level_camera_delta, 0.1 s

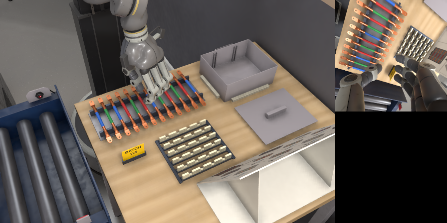R -62 689 687, 11 99 -9, 77 -15 -62, 33, tips 0 -36 176, 30 20 178, 0 20 178, -30 20 178. Base. Camera 1714, -1 75 66, 100 1 0

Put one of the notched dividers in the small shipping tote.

R532520496497515498487t500512500i500498500m500498500r500498500 B500500500
